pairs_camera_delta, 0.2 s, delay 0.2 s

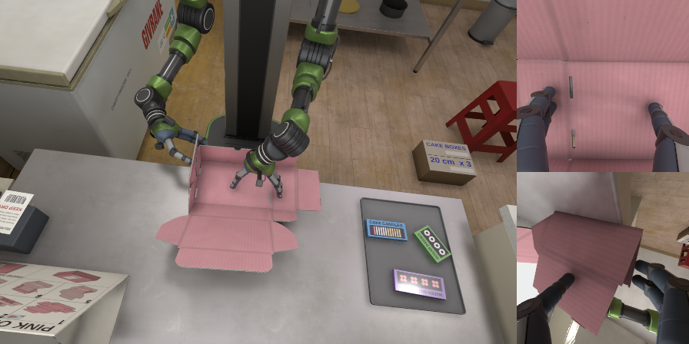R -190 -58 914, 80 60 6, 29 -47 83, 83, tips 0 -50 146, 12 52 146, -12 49 147. L -5 51 936, -8 66 75, -99 -14 1, 126, tips 0 75 145, 12 -74 147, -12 -74 146. Base. Camera 1624, 8 -51 -85

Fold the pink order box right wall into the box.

R: position x=+32 y=-2 z=-18 rotation rx=+1.1 ry=-19.3 rz=+11.0 grip=-12 thumb thumb_x=+0 thumb_y=+0 thumb_z=+0 index index_x=+0 index_y=-2 index_z=+1 middle middle_x=+0 middle_y=-1 middle_z=+0 | L: position x=+0 y=+4 z=+12 rotation rx=+0.2 ry=+0.4 rz=+0.3 grip=-9 thumb thumb_x=+0 thumb_y=-10 thumb_z=+4 index index_x=+0 index_y=+1 index_z=+0 middle middle_x=+0 middle_y=+22 middle_z=+7 | base forward=+0 left=+0 turn_left=+0.0
